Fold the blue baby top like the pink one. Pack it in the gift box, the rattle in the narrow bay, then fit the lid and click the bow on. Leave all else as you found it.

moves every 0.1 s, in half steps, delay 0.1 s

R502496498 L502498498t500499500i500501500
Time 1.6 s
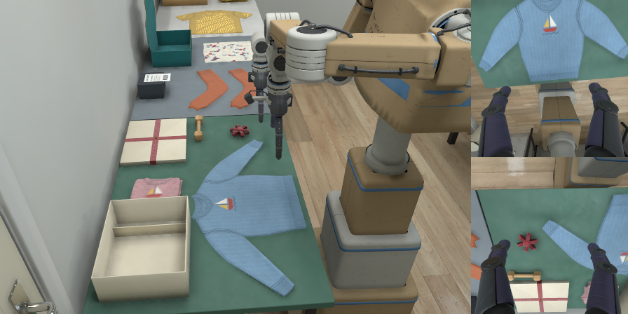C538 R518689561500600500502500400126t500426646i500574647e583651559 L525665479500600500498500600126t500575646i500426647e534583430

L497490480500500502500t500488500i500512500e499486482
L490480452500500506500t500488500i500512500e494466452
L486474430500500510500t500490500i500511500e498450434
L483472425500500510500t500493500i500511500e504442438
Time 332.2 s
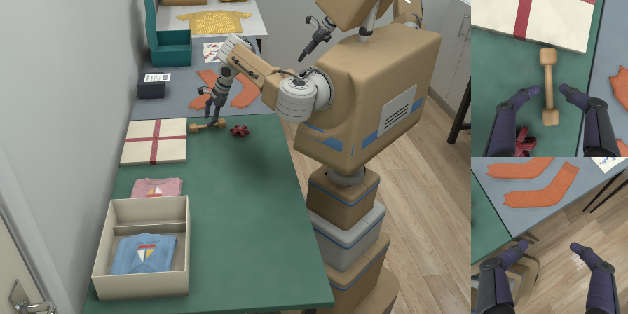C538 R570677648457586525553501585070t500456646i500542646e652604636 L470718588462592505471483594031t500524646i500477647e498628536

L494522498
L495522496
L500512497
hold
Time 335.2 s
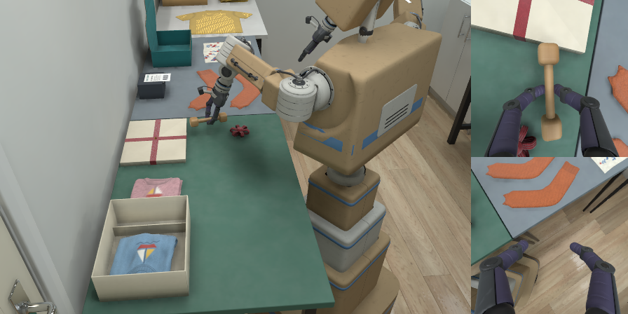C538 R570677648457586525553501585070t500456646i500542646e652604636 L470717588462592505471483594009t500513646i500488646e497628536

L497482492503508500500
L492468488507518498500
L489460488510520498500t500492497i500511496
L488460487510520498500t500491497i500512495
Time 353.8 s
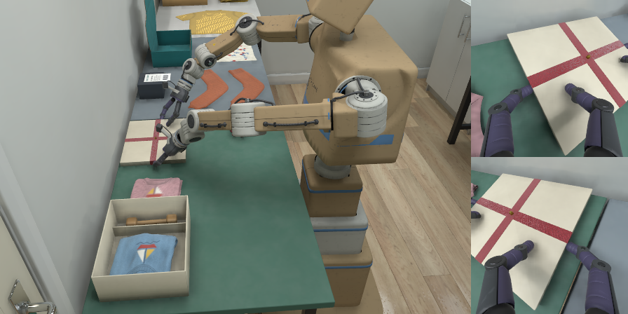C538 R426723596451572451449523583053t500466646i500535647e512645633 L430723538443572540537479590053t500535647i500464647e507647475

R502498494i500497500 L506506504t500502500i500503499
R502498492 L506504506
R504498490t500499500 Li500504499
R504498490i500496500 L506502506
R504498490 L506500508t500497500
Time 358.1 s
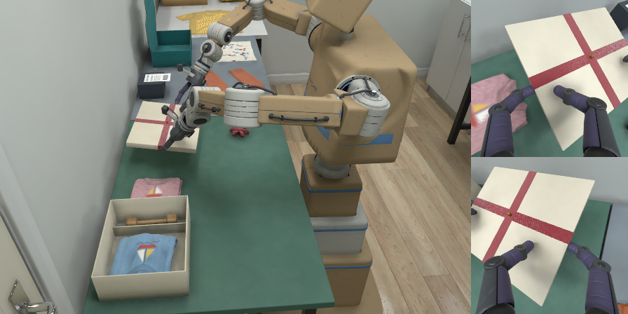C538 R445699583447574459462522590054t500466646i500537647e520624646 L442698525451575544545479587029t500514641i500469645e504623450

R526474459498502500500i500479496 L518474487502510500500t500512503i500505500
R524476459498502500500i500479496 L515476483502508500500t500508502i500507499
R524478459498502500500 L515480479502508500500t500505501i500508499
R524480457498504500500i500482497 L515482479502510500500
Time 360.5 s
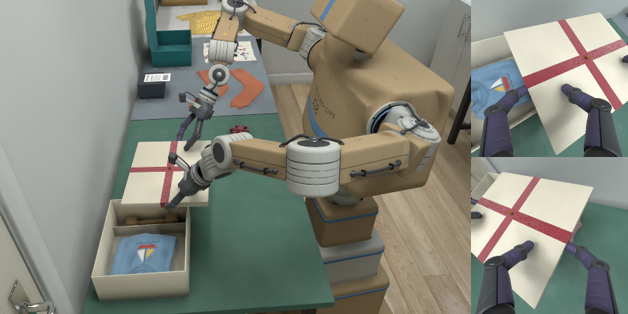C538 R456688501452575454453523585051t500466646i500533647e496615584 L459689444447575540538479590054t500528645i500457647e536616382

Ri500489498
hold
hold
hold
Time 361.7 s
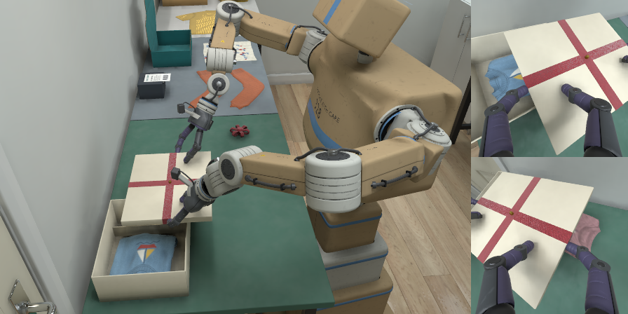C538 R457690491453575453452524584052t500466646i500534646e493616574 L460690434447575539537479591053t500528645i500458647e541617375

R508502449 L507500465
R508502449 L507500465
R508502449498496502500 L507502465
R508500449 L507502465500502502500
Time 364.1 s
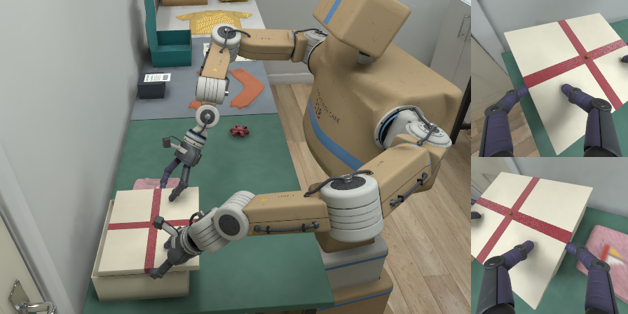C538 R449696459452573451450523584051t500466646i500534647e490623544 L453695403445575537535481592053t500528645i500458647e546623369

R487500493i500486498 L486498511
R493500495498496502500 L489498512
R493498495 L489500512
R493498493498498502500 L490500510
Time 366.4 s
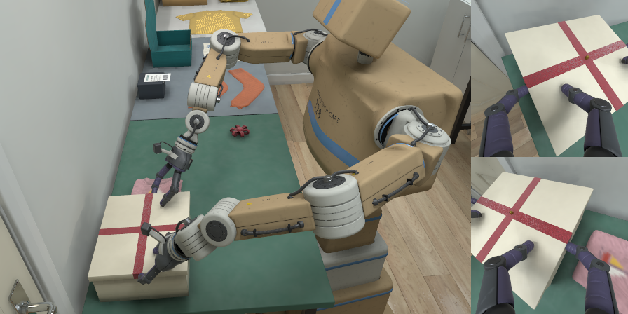C538 R443700459452573451450523583051t500466646i500534647e490626543 L447699402445575537535481592053t500528645i500458647e540627374

R505502495 L502502513
R505500495 L502502513
R505502495 L504502513
R505502495 L504502513
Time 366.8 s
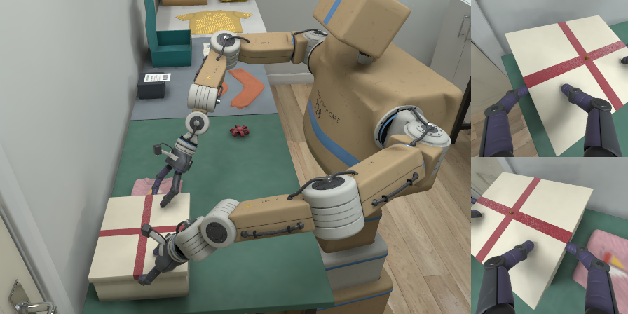C538 R443701459452573451450523583051t500466646i500534647e490627543 L447700402445575537535481592053t500528645i500458647e540628374

R505502495 L502502513
R505504495 L502504513
R505504495i500487498 L502506513
R505506495 L504506513
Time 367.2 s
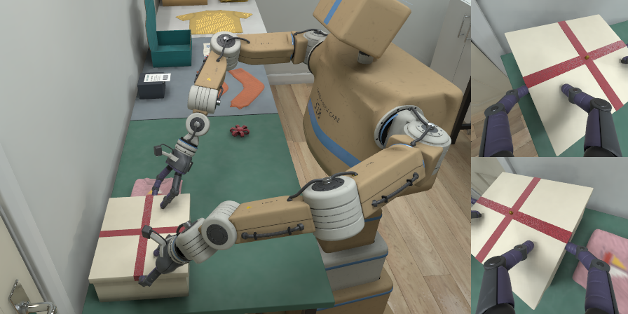C538 R443702459452573451450523583051t500466646i500533646e490628543 L447701402444574537535481592053t500528645i500458647e540628374

Rt500500501i500487498 L504506513
hold
hold
R503502494i500488498 L504504513
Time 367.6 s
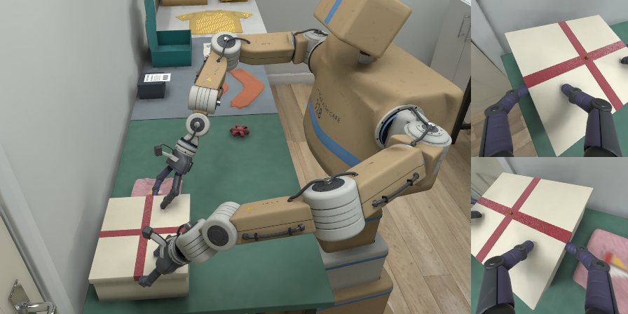C538 R443702459452573450450524583051t500465646i500533646e490628543 L447701402444574537535481592053t500528645i500458647e540629374

R503500494 L504500513
R503498494 L504498513
R505496495 L504496513
R505492495t500501500i500489499 L504494513
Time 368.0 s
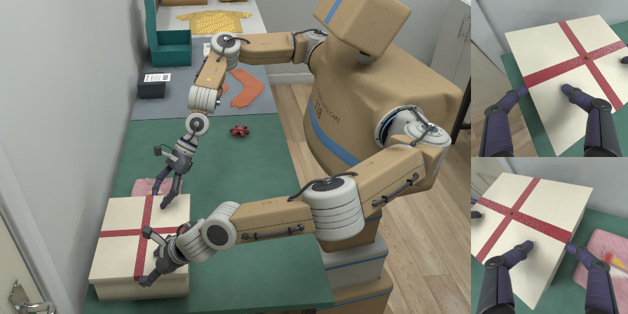C538 R443702459453573450450524583051t500465646i500533646e490628543 L447701402444574537535481592053t500528645i500458647e540629374

R505492495 L504492513
R505490495 L504490513
R505488495 L502488513
hold
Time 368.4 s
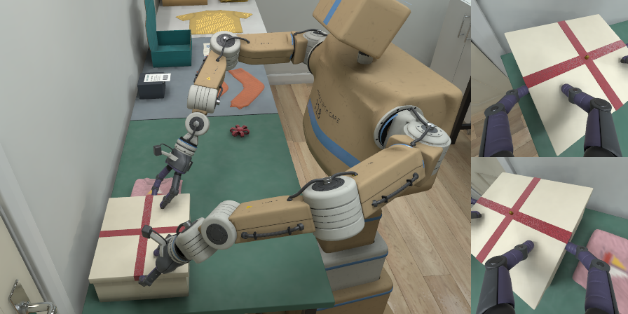C538 R443702459453573451450524583052t500466646i500534647e490628543 L447701402445575537535481592053t500528645i500458647e540628374

hold
hold
R505488497 L504488513
R505482497 L504482513
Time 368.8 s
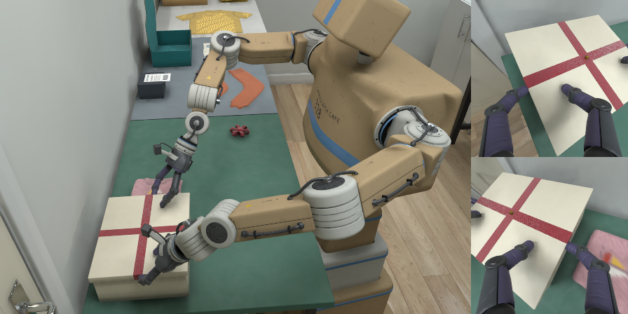C538 R443701459453573451450523583052t500466646i500534647e490627543 L447700402445575537535481592053t500528645i500458647e540628374

R505478495 L504480513
R503480494 L502482513
R503486494 L502486513
hold
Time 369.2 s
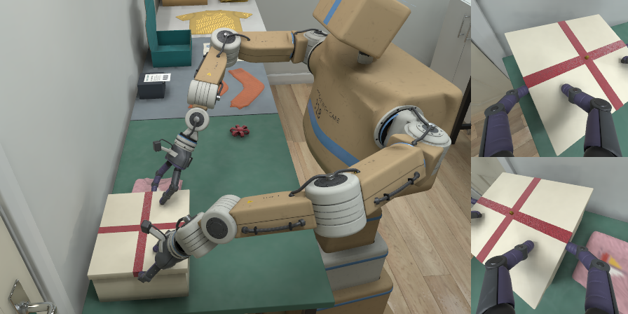C538 R443698459453573451450523583052t500466646i500534647e490625543 L447697402445575537535481592053t500528645i500458647e541626373

R505498497 L502498513
R505502497 L502502513
R503504496i500487498 L502504513
R503504494 L502502511
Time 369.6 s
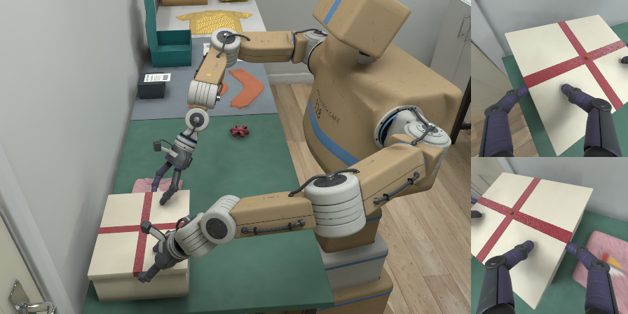C538 R443699459453573451450523583052t500466646i500534647e490626544 L447698403445575537535481592053t500528645i500458647e541626374

R505504495 L502502511
R505504495 L502504511
R503502494 L502504513
R503502494i500487497 L504504513
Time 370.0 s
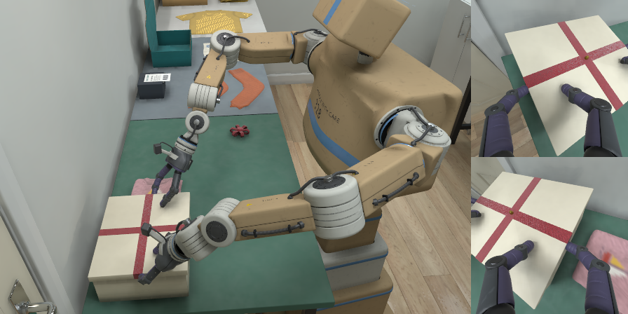C538 R443701459453573451450523583052t500466646i500534647e490627543 L447700402445575537535481592053t500528645i500458647e540627374

R505504495 L504504513
R505504495 L504504513
R505502497 L502504513
R505506497i500487498 L502504513
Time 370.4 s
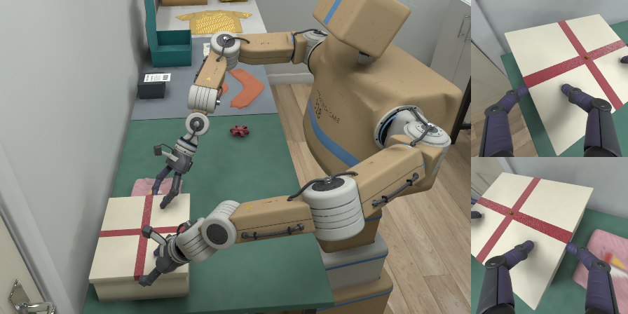C538 R443702459452573451450524583052t500466646i500534646e490628543 L447701402444574537535481592053t500528645i500458647e540628374

R505508495 L502506513
R505510495 L502510513
R503512494 L502512513
R503514494 L504514513
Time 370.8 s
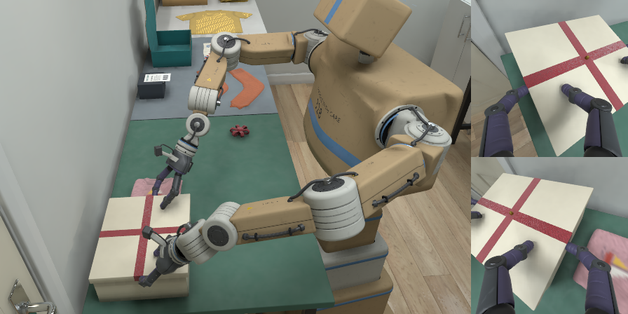C538 R443702459452572450450524583052t500465646i500534646e490629543 L447701402444574537535480591053t500528645i500458647e540629374

R505514495t500501499i500488499 L504514513
hold
hold
Ri500488500
Rt500502501
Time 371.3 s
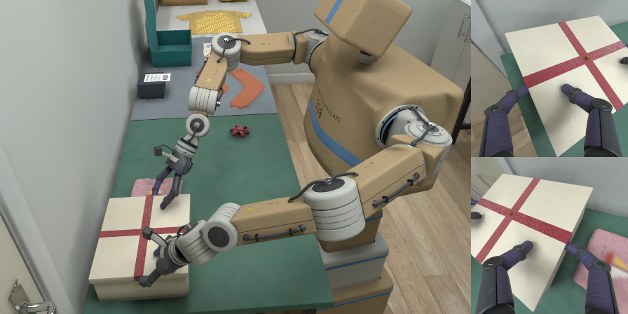C538 R442703459452572450450525583052t500464645i500533646e490629543 L447702402444574538535480591053t500528645i500458646e540629374

hold
Rt500503501
R505510497 L504510511
R504506499i500489499 L504508509
R504504501 L503504507
R506500503t500504500 L505502505
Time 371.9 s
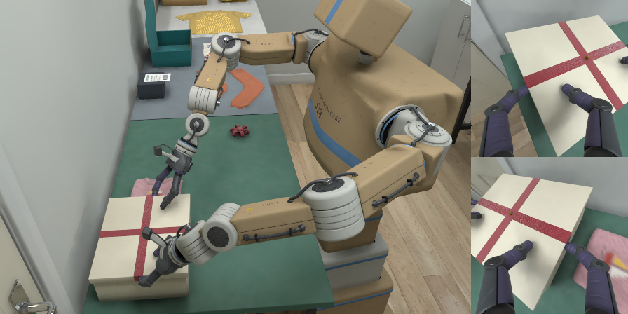C538 R442703459452572450450525583052t500464646i500533647e490629544 L447702402444574538535480591053t500529645i500459646e540629374

R505498505 L505498505
R505496505 L506496503
R504494509t500505499i500492499 L506494499
R504492513e499492504 L505492495
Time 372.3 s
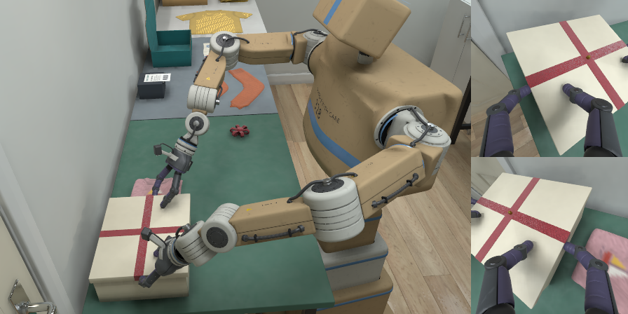C538 R443702460453573450450525583049t500465647i500531647e490628545 L447701401445574538536480591051t500530646i500462647e540629374

R501492516i500495499e499492506 L506490491t500497499i500511498
R503488517t500501500e500492510 L506486491t500497500
R507476516t500498500i500501500e501486515 L510476492t500507501i500496501
R509462514i500506501 L512462492
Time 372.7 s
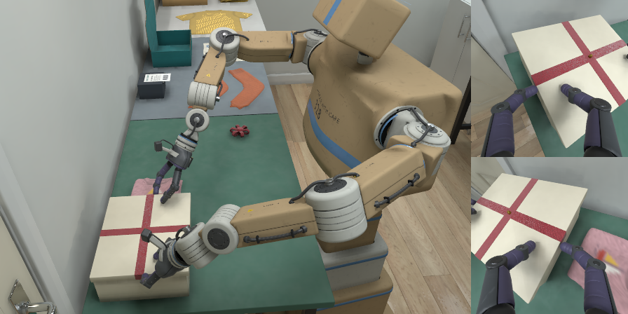C538 R443701463453573450449524583040t500469646i500525646e490626547 L447700399445574538536480591037t500527645i500473645e541628373

R511456514t500497501i500508501 L514456491i500494501
R511460514t500498500 L516458493t500502500
R508474510t500499500 L511472498
R503490505
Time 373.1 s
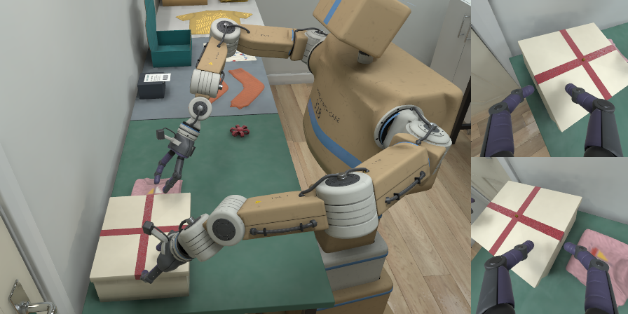C538 R445693465453572450449524583051t500466646i500533647e490621551 L450691397445574538536480591052t500534646i500466647e544623370

hold
hold
R518498532503508494500t500495500i500506500 L515492505496498499500
R532498563506516489500t500484500i500517500 L529486508494496499500
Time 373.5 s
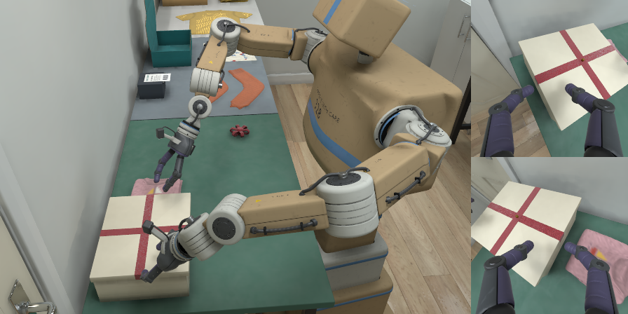C538 R445692466453573450450524583052t500465646i500533647e490620551 L450691397445574538536480591052t500534646i500466646e545622370

R538500579509518487500 L535482511494494497500
R536502578509518487500 L535484511494494497500
R534502576509520485500 L533486510494496497500
R534502576511520486500 L533488509494496497500
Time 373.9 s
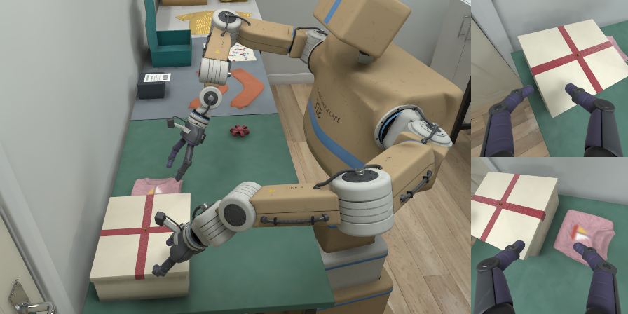C538 R452693482454579460463524590083t500450646i500549647e491616559 L457689398445577532532484593052t500534646i500466646e549618367

R534502578511520486500 L533486509494494497500
R534502578509520485500 L533486510494494497500
R534502576509518485500e509484528 L533486510494496497500
R536504578511518486500e511482529 L533486510495496495500e510480500
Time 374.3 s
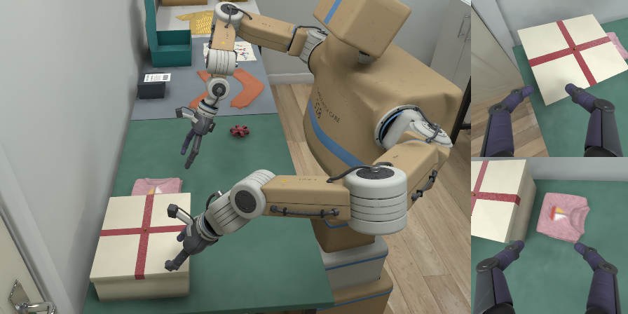C538 R459694498457586472479521596084t500450646i500550647e492613566 L463686400445579527528487595052t500534646i500466646e553615364

R536508578511518488500e510490533 L531488510497496495500e506478503
R536516585509518487500e508500540 L529486510496494497500e506484501
R536520587509516487500e511502549 L529486508494494497500
R536520587508516489500 L529488508494496497500
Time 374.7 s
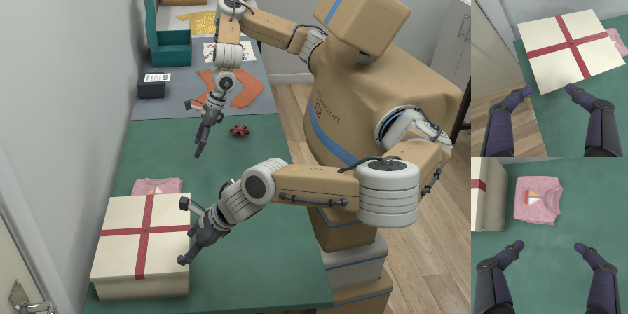C538 R467697515462591482493516598084t500450646i500550647e494611575 L470684401446581522524489597052t500534646i500466646e556611364

R536520585508514489500 L529488508494496497500
R537520583508514489500 L529488508494496497500
R536520585509516487500 L529488508494496497500
R534518584509516487500 L527488507496496497500
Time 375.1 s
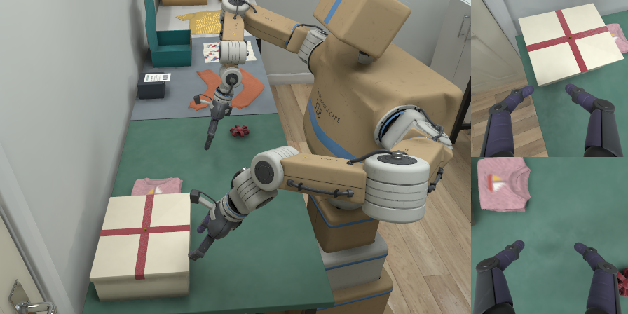C538 R475701533468594491505511599084t500450646i500550647e498612586 L476682403447583517521493598052t500534646i500466646e559608363

R534520584508516489500 L527486509496496497500
R537520583506514489500 L529488508494494497500
R538518577505510493500 L527488507
R537518570505506495500 L527488507496496497500
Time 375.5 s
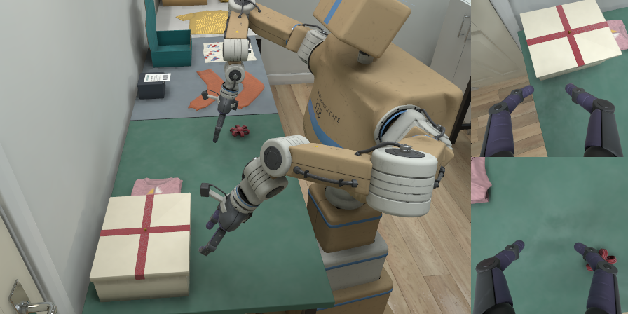C538 R483707553475597499517505598084t500450646i500550647e506617602 L482680404448584513517496598052t500534646i500466646e561605363

R537518569503506496500e543520551 L527488505494496497500
R537520569503506496500 L527490507494496497500
R538518567503504496500 L525490507496496497500
R538518567503504496500 L525490507496496497500
